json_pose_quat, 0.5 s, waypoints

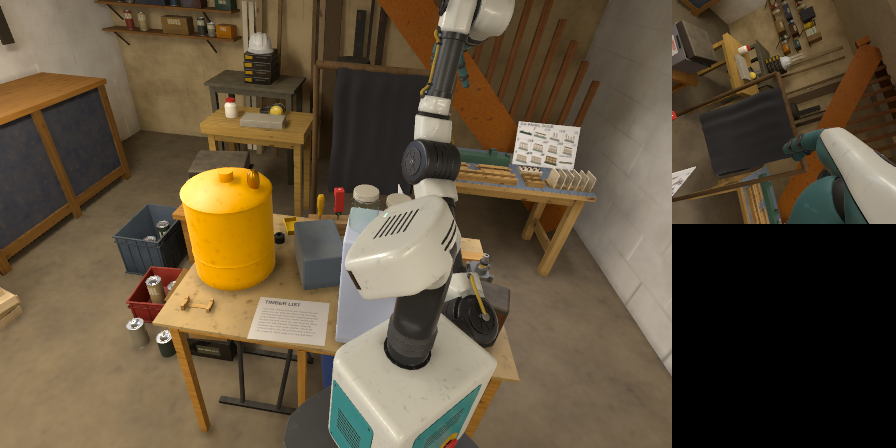R 429 -531 826, 17 -50 -85, 97 -9 25, 96, tips 15 -12 123, 23 106 124, 6 106 125, -10 40 66, -21 39 60. Base. Camera -208 298 1038, 65 -50 -57, -58 -81 5
{"arm": {"position": [0.429, -0.531, 0.826], "rotation": [0.255, 0.730, 0.625, -0.102], "gripper": 0.096, "thumb": [0.015, -0.012, 0.123], "index": [0.023, 0.106, 0.124], "middle": [0.006, 0.106, 0.125], "ring": [-0.010, 0.040, 0.066], "little": [-0.021, 0.039, 0.060]}, "base": [0.000, 0.000, 0.000]}

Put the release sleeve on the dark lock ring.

{"arm": {"position": [0.429, -0.532, 0.826], "index": [0.023, 0.106, 0.125], "middle": [0.007, 0.106, 0.125], "ring": [-0.010, 0.040, 0.065]}, "base": [0.106, 0.046, 0.057]}
